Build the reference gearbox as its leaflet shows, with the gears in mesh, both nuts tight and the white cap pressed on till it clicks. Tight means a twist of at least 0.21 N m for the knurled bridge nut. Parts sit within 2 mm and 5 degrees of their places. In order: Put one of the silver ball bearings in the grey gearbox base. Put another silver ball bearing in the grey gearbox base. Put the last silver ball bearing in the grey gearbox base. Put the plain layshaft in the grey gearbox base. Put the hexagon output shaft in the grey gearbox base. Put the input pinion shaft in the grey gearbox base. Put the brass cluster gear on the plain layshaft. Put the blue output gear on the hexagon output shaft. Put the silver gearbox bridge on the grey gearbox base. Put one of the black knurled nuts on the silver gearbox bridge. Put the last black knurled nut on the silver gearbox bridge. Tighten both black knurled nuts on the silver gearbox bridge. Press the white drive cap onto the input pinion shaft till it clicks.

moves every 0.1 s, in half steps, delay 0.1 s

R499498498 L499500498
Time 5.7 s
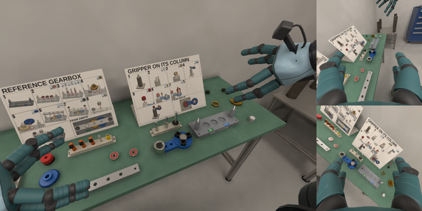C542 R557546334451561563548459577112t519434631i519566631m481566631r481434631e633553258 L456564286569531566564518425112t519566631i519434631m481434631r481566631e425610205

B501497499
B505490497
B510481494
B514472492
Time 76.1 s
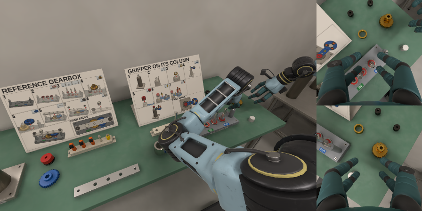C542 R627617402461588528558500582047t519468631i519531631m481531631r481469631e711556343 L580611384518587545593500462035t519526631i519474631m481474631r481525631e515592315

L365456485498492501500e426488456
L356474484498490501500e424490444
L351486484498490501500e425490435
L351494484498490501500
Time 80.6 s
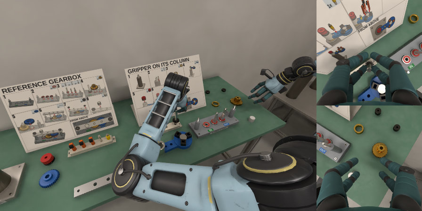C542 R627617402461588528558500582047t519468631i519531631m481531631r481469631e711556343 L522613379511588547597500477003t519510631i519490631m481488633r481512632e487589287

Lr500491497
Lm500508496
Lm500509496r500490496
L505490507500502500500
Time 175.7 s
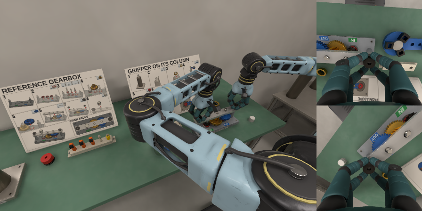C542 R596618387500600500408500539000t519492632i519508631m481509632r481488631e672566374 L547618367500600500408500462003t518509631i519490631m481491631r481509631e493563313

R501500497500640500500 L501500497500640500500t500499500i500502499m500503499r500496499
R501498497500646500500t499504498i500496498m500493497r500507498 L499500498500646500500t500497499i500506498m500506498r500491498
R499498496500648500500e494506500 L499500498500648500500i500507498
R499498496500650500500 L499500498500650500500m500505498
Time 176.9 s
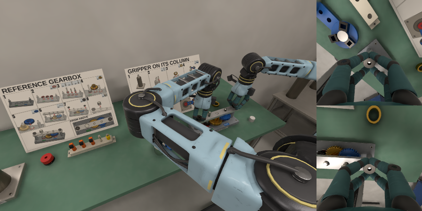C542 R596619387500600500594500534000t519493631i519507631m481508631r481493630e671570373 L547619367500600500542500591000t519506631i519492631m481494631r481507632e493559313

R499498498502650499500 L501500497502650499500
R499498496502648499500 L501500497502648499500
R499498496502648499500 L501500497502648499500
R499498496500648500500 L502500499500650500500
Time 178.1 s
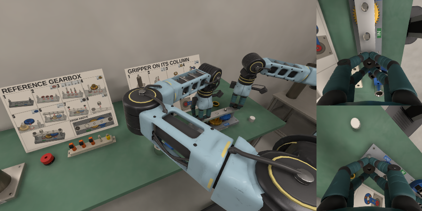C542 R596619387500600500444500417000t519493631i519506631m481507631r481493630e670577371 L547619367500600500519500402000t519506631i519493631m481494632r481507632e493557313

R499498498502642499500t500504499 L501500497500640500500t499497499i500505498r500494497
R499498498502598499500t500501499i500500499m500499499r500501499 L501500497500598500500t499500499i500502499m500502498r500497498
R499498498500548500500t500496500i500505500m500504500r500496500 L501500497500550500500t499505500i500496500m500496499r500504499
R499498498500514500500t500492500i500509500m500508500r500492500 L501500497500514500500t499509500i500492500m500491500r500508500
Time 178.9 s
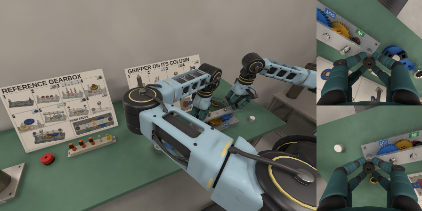C542 R596619387500600500401500486014t519484631i519515631m481515631r481485631e669580370 L547619367500600500441500419014t518515631i519485631m481485631r481515631e493557313

R499500498t500501500
R499500498500474500500 L499498498500476500500
R499500498500430500500 L499498498500430500500
R501498497500390500500 L499498498500390500500
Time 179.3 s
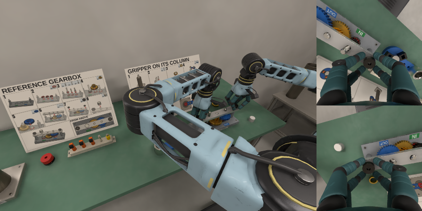C542 R596619387500600500402500483016t519484631i519516631m481516631r481484631e669580370 L547619367500600500443500418016t518516631i519484631m481484631r481516631e493557313

R501498497500368500500 L501500497500366500500
R501498497500358500500 L501500497500358500500
R501498497500354500500 L501500497500354500500e500502500
R501498497500352500500 L499498498500352500500
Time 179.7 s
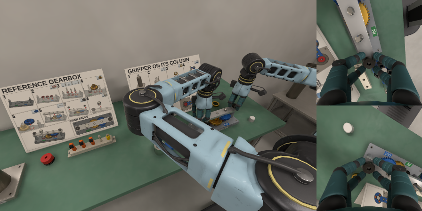C542 R596619387500600500441500419015t519484631i519516631m481516631r481484631e670577371 L547619367500600500516500401016t518516631i519484631m481484631r481516631e493557313

R500498496500352500500 L499498498500352500500
R499498498500352500500 L499498498500352500500
R499500498500352500500 L499498498500352500500
R499498498500352500500 L499498498500352500500
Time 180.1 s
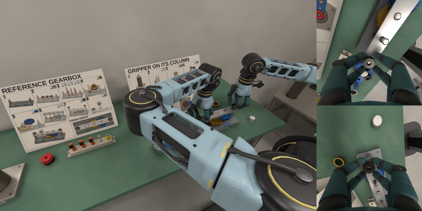C542 R596619387500600500520500402015t519484631i519516631m481516631r481484631e670575372 L547619367500600500584500445016t518516631i519484631m481484631r481516631e493558313

R501498497500352500500 L499498498500352500500
R501498497500354500500 L501498497500352500500
R501498497500354500500 L501498497500352500500e500500500
R501500497500352500500 L501498497500352500500
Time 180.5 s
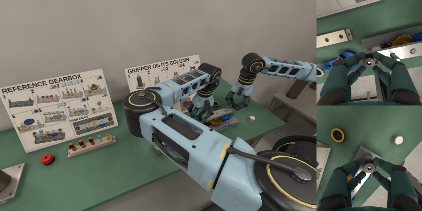C542 R596619387500600500586500448015t519484631i519516631m481516631r481484631e671573373 L547618367500600500597500525016t518516631i519484631m481484631r481516631e493559313

R499498498500352500500 L499498498500352500500
R499498498500352500500 L499498498500354500500
R499498498500352500500 L501498497500354500500
R501498497500352500500 L501500497500352500500
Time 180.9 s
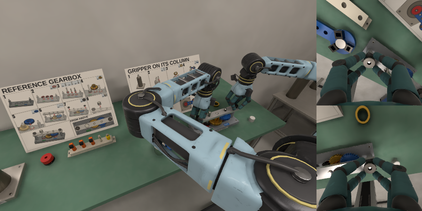C542 R596619387500600500596499528015t519484631i519516631m481516631r481484631e671571373 L547618367501600500547499588016t518516631i519484631m481484631r481516631e492559313

R501498497498352501500 L500500496498352501500
R501498497498352501500 L499498496498352501500
R499498498498352501500 L499498498498352501500
R501500497500352500500 L499498498500352500500e503502503
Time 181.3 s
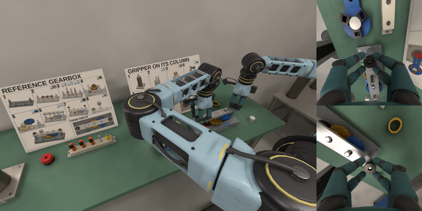C542 R596619386500600500544500590015t519484631i519516631m481516631r481484631e671569373 L547618367500600500467500594016t518516631i519484631m481484631r481516631e493561313

R501498497500354500500 L501500497500352500500
R501498497500354500500 L501498497500352500500
R499498498500352500500 L501498497500352500500
R499498498500352500500t500504500i500495500m500496500r500505500 L499498498500354500500t500496500i500505500m500505500r500495500
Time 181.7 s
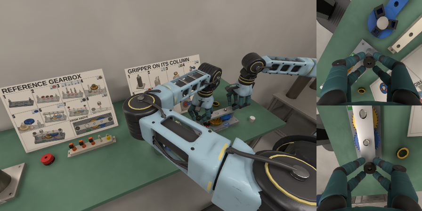C542 R596618386500600500464500593015t519484631i519516631m481516631r481484631e671567374 L547618367500600500408500539016t518516631i519484631m481484631r481516631e493561313

R499498498500352500500 L499498498500354500500
R501500497500378500500t500504500m500496500 L499498498500378500500t500496500i500505500m500505500r500495500
R501500497500422500500t500504500i500495500m500496500r500499500 L501500497500420500500t500495500i500505500m500505500r500495500
R499498498500486500500t500504500i500495500m500501500r500499500 L501500497500486500500i500505500m500505500r500495500
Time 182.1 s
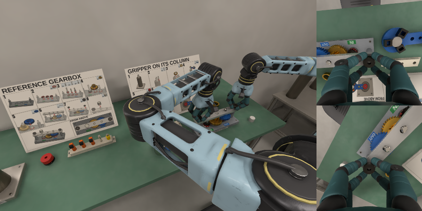C542 R596619386500600500409500542007t519488631i519511631m481512631r481487631e672566374 L547618367500600500406500465007t518512631i519489631m481489631r481511631e493563312

R499498498500556500500t500504500 L499500498500556500500t500495500i500505500m500505500r500495500
R499498498500606500500t500505500i500495500 L499500496500606500500t500501500i500505500m500499500r500494500
R501500497500634500500t500503500i500498500m500500501r500501500 L499500498500634500500t500498499i500504498m500504498r500495498
R501500497500644500500t500502499i500496498m500494498r500506498 L501500497500644500500t500496498i500508496m500508496r500491496e498486501
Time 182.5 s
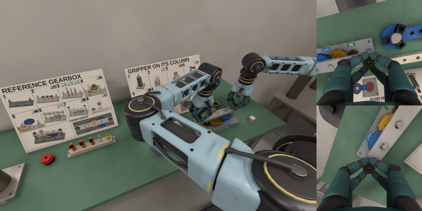C542 R596618386500600500425500566000t519493631i519507631m481513631r481486631e672566374 L547618367500600500400500493000t518509631i519492632m481491632r481508632e493563313

R501500497500648500500t500505498i500491496m500489497r500511497 L501500497500648500500i500507496m500509496r500493496
R499498498500650500500r500510497e500502500 L501498497500650500500t500495498i500507497r500492496
R499498498500650500500t500505498 L500498496500650500500
R499498496500648500500 L499498496500650500500
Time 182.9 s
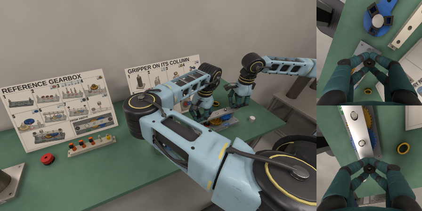C542 R596619387500600500498500600000t519493631i519506631m481510631r481491630e671568374 L547618367500600500427500568000t519507630i519493631m481493630r481507631e493561313

R500498496502648499500 L499498496500650500500m500507497
R500498496502650499500 L499498498502648499500
R500498496502650499500 L501498497502648499500
R500498496500650500500 L500498496502648499500
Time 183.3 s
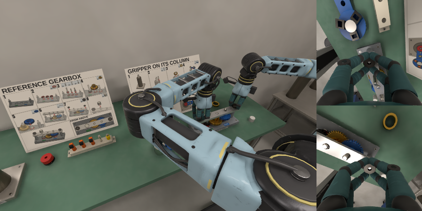C542 R596619387500600500573500568000t519494631i519506631m481510631r481492630e671568373 L547618367500600500502500600000t519507630i519493631m481493630r481507631e493560313

R500498496500648500500 L500498496500650500500
R500498496500648500500t500505498m500492497 L500498496500650500500
R500500494502650499500 L501498497500650500500
R500498494502650499500 L501498497502650499500
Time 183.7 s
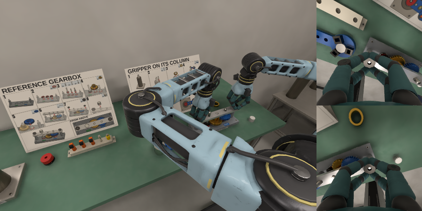C542 R596619387500600500600500492000t519494631i519506631m481509631r481493630e671570373 L547618367500600500576500566000t519507630i519493631m481493630r481507631e492559313

R498498494500650500500i500491496 L500498496502650499500
R498498494500648500500 L499498496502650499500
R498498494500648500500 L499498496500648500500e501490502
R498500494500648500500 L499498496500648500500
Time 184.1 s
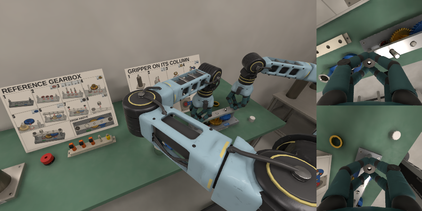C542 R596619387500600500561500420000t519493631i519506631m481508630r481493630e671573372 L547618367500600500599500487000t519506630i519492631m481493630r481507631e492559313

R498498494500650500500 L501498497500650500500
R498498494500650500500 L501498497500650500500
R496498495500650500500 L500498496500650500500
R497500497500648500500 L499498498500650500500
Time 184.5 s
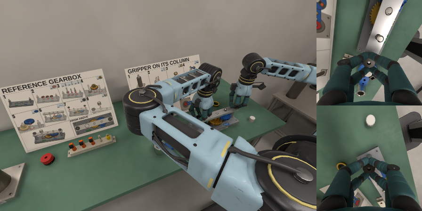C542 R596619386500600500481500402000t519493631i519505631m481508630r481493630e671575372 L547619367500600500557500418000t519504629i519493631m481496629r481506631e493557313

R499500496500648500500r500505498 L499498498500650500500t499500500m500503499
R499498498500650500500t499505498i500495498 L501498497500650500500t499501501i500507497m500501500r500494498
R499498498500650500500t499505498i500497499m500496498r500502499 L500498496500650500500r500492497
R499498496500626500500t499507497i500496498m500495498r500502499 L500500496500624500500r500492497
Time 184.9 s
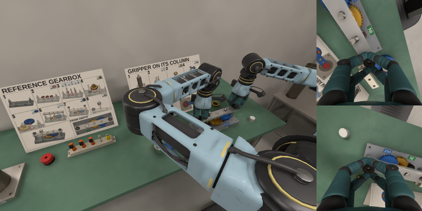C542 R596619387500600500415500448000t519492631i519501629m481506630r481496629e670578371 L547618367500600500478500402000t520502628i519491632m481499628r481509632e493557313

R500498496500580500500 L500500496500580500500t499501501i500510496m500501500r500490496
R500498496500540500500 L500498496500540500500i500512495r500488495
L502498495t498503501r500486494
Li500512495m500499501
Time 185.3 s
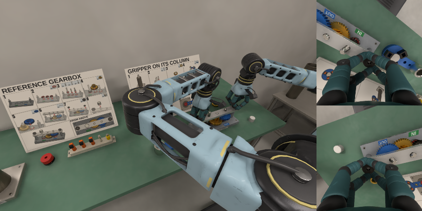C542 R596619387500600500401500489000t519491632i519500629m481509631r481498628e669580370 L546619367500600500439500421000t521499627i519490632m481503627r481512633e492557313

L502498495500504500500
hold
hold
R502496495 L502496495t498503502i500513495
R502494495t500504498i500503501m500497498r500496501 L502494495t498507503i500508496m500493502r500491496
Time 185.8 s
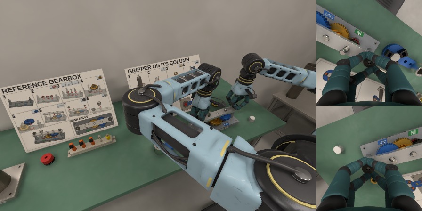C542 R596619387500600500400500491000t519491632i519500628m481509631r481498628e669580370 L546619367500600500437500422000t521499627i519489632m481503627r481512633e492557313

R502492495t500495499i500513502m500505499r500488502 L502492495t498515504i500498498m500484504r500501498
R502490495502492499500t500489499i500520503m500510500r500482503 L502492495500496500500t498519503i500491498m500478504r500508498
R502490495502454499500t500490499i500522503m500510500r500480503 L502494495500470500500t499519503i500490499m500477505
R500488496500410500500i500524504r500477505 L502498495500440500500t499512501i500491500m500477504r500507499
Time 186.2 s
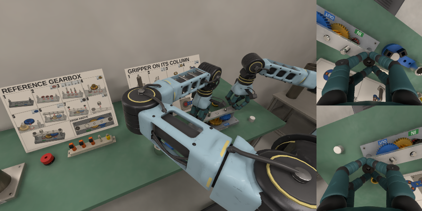C542 R596619387500600500401500490000t519486631i519502628m481513631r481497627e669580370 L546618367500600500437500422007t520511630i519487631m481496627r481513632e492556313

R500494496500376500500i500513501r500482502 L499498498500418500500t499505500m500490501e500498500
R500498500500360500500i500503500r500494501 L498498501500408500500t499501500i500498500m500498500r500502500
R500500500500354500500i500498500r500501500 L498498501500404500500t500499500
R500498500500354500500r500505500 L499498498500404500500
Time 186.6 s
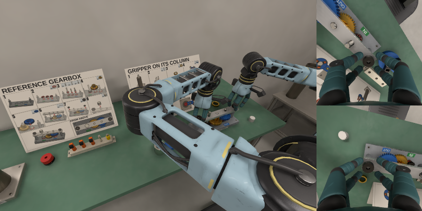C542 R596618386500600500423500437028t519480631i519524631m481521631r481474631e670578371 L547617367500600500471500404027t518522631i519479631m481477631r481520631e492556313

R501496497500352500500 L501496497500404500500
R501496497500352500500 L501496497500404500500m500501500
R501496497500352500500 L501498497500404500500
R499498498500352500500 L499498498500402500500
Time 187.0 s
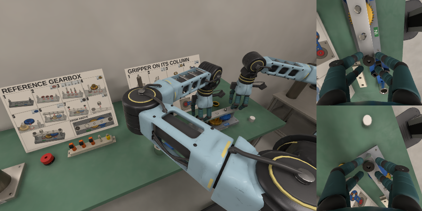C542 R596617386500600500494500400025t519479631i519521631m481521631r481479631e670575372 L547617367500600500524500403026t519521631i519479631m481479631r481520631e492557313

R501498497500352500500 L499498498500402500500
R501498497500352500500 L499498498500404500500
R501496497500352500500 L501498497500404500500e500498500
R499496498500352500500 L501498497500404500500
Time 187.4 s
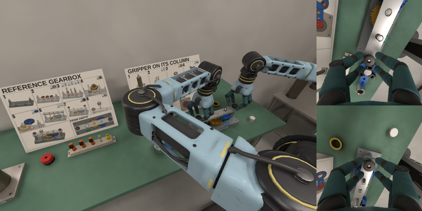C542 R596617386500600500570500429025t519479631i519521631m481521631r481479631e671572373 L547617367500600500571500430026t519521631i519479631m481479631r481520631e492557313

R499496498500352500500 L501496497500404500500
R499498498500352500500 L501498497500404500500
R501498497500352500500 L499498498500402500500
R500498500501358502500 L500498496500408500500
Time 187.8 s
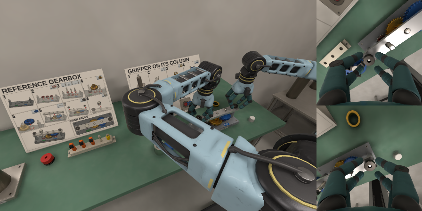C542 R596617386501600500600499504025t519479631i519521631m481521631r481479631e671570373 L547617367500600500597499477026t519521631i519479631m481479631r481520631e492557313

R492496507499398503500 L502498484501434502500
R485498517498442501500t500505500i500495500m500495500r500505500 L505498474501462502500t500495500i500505500m500505500r500495500
R481498518 L505498470
R485498517i500495500r500506500 L505498474500496500500t500495500i500505500m500505500r500495500
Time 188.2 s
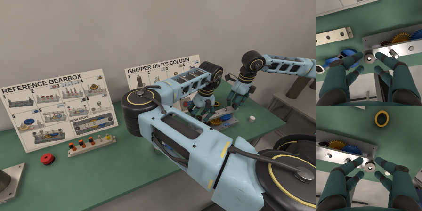C542 R595617388500600500579500562024t519480631i519520631m481520631r481480631e670569374 L547616365500600500598500518024t519520631i519480631m481480631r481520631e492557312

R489498511t500505500i500495500m500501500r500506500 Lt500495500i500505500m500505500r500495500
Rt500505500i500495500m500501500r500503500 Lt500501500i500505500m500505500r500495500
Ri500495500r500500499 Li500499500m500505500r500495500
Rt500505500i500495500r500499499 Lt500502500m500505500r500495500
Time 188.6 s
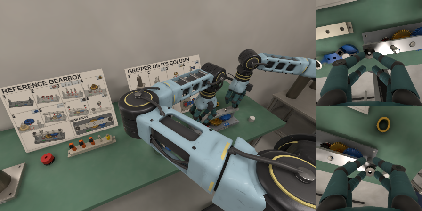C542 R593616390500600499576500564011t519487631i519514631m481519631r481485632e667568374 L548616362500600500598500520014t519515631i519485631m481486631r481514631e491557311

Rt500505500i500495500 L501502497i500498500m500505500r500495500
Rt500505500i500495500 Lm500505500r500495500
Rt500505500i500495500 Lm500505500r500495500
Rt500502499i500496498m500495499r500504499 Lt500496498i500506498m500506497r500494497
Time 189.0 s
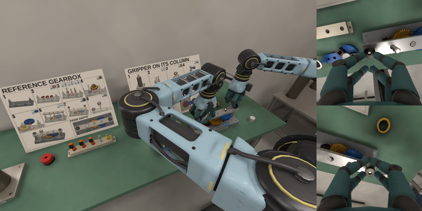C542 R593616390500600499577500564000t519493631i519509631m481520631r481484631e667568374 L548616362500600500598500520017t519516631i519484631m481492631r481508631e491557311

Rt500504497i500493496m500490497r500508497 Lt500487495i500519492m500517490r500483490
Rt500505497i500491496m500489497r500510497 Lt500480491i500530485m500528482r500473482
Lt500480491i500530483m500529480r500471480
Rt500506498i500491496m500491497r500507498
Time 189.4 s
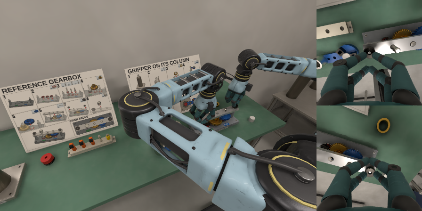C542 R593616390500600500577500564000t519494630i519506630m481516630r481488629e667568374 L548616362500600500598500520011t519514630i519487630m481495630r481505630e491557311

Ri500489495m500490497r500508497
Rt500507497i500488494m500489496r500510496
R501506497t500508497i500487494m500488496r500511496 L499504498
R501510497t500509496i500486493m500487495r500512495 L499508498
R501516497i500485492m500485494r500513494 L499514498
R501520497t500510495i500484492m500484494r500515494 L499518498
R502520499500508500500t500511494i500482490m500483493r500516493 L497518499499508498500
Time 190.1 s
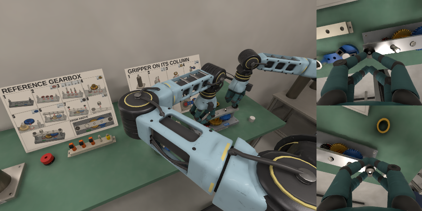C542 R593616390500600500577500564000t519495630i519506631m481515630r481489629e667568374 L548616362500600501598500520010t519513630i519487630m481495630r481505630e491557311

R504520500500524500500i500481490m500481493r500517493 L495518498497524499500
R507520501500540500500t500512494i500480489m500480492r500518492 L493518499497538499500
R507520501500550500500t500513493i500479488m500479491r500519491 L491518499496548500500
R509520501500554500500i500478487m500478490r500520490 L492518501496552500500
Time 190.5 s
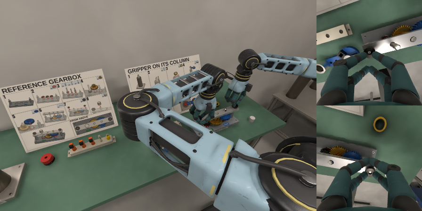C542 R593616390501600500584499554000t519495630i519506631m481515630r481489629e667569374 L547616362500600502600500507010t521513630i519487630m481495630r481505630e490558310

R509520501501554502500t499514492i500477486m500477489r500521489 L492518501496554500500
R509520501501554502500t499515492i500476485m500476489r500522489 L493518503496554501500
R509520501501554502500t500515491i500475484m500475488r500523488 L493518503496556501500
R511520500501556502500t500516491i500474483m500474487r500524487 L493518503496556501500
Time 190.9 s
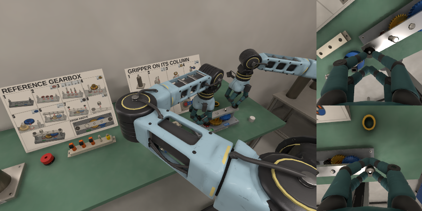C542 R595616391501600500596499528000t518496630i519506630m481515629r481489629e668569374 L546616362500600502598500479010t521513630i519487630m481495630r481505630e490557310

R511520500500556500500t500517490i500473482m500473486r500525486 L493518503496556500500
R508520499500548500500i500472481m500472486r500527485 L495518504496548500500
Rt500518489i500471480m500471485r500528484 L497518503
Ri500470480m500470484
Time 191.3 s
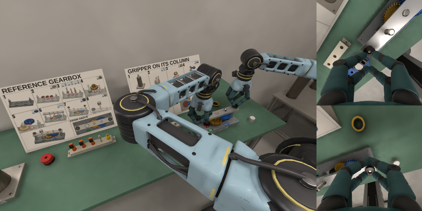C542 R596616391500600500600500502000t519496630i519506630m481515629r481489629e669570374 L544616362501600502589500454011t522513630i519487630m481495630r481505630e489557309

L501518504496510501500
Rr500529483
hold
Ri500471480r500528484 Li500530483r500473481
R503518501t500511494i500479487m500477490r500521490 L504516505t498485494i500523489m500519488r500481488
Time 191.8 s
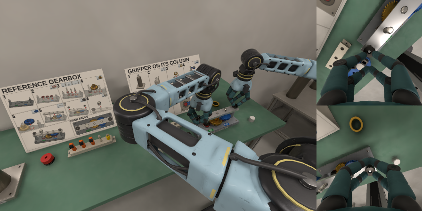C542 R596616391500600499600500499000t519496629i519506630m481515629r481489629e669570373 L544616362500600502587501451011t522513630i519487630m481495630r481505630e489557309

R503516501t500497499i500497497m500491498r500506498 L504514505t498496498i500508497m500502497r500498497
R503510501t500488501i500511500m500502501r500495501 L504508505t498504501i500497501m500489501r500512501
R503502501t500488501i500513501m500503502r500493502 L503500503t498505501i500495501m500488501r500513501e505492507
R501496502m500504502r500492502 L503494501t498506502i500494502r500511502
R500490500m500505503r500492503 L502488499t498506502i500493502m500494501
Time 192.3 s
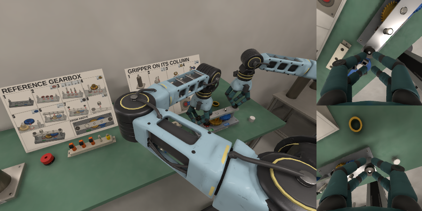C542 R596616391500600499600500498013t519485630i519514630m481515629r481487629e670570373 L544616362500600501587500450013t520515630i519486630m481486630r481514630e489557309

R502490499m500506503 Li500493502
Rr500499500 Lt499500500i500498500
Rm500501500r500501499 Lt500499500i500501500
Rm500499499 L501498497
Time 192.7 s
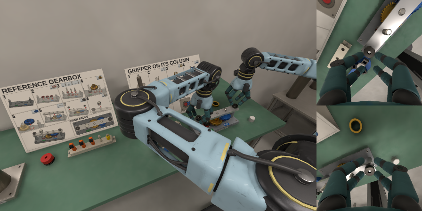C542 R596615391500600500600500497019t519482631i519518631m481520632r481480632e670570374 L544615363500600500586500449023t518519631i519480631m481483631r481518631e489556309

Rm500498499r500501500
R499500498
hold
hold
L501502497
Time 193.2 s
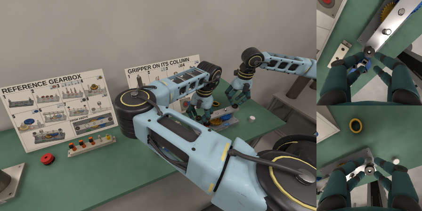C542 R596615391500600500600500497020t519482631i519518631m481518631r481482631e670570374 L544615363500600500586500449021t518518631i519482631m481483631r481518631e489555309

hold
hold
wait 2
R505488496503490503500 L496476495509500494500
R509476494507478506500 L488454492519500488500
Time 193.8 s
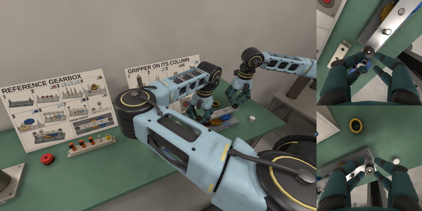C542 R596615391500600500600500497020t519482631i519518631m481518631r481482631e670570374 L544615363500600500586500449021t518518631i519482631m481483631r481518631e489556309

R518474491510466509500 L472432483530500484500
R527478487512460508500t500493500i500506500m500506500r500494500 L458422476537500479500
R535488486513456510500t500485500i500515500m500515500r500485500 L446420472539500478500
R540494486513454510500 L441424470540500477500
